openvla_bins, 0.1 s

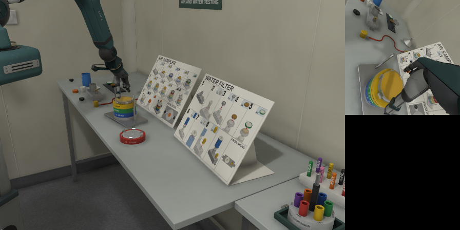R -233 -106 1476, 13 95 29, 27 -32 91, 72, tips 15 -13 123, 15 104 124, 6 44 74. Base. Camera 1412, 0 -93 -36

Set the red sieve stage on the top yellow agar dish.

131 116 117 129 133 131 191 128 128 128 128 128 128 128 128 128 128 128 128
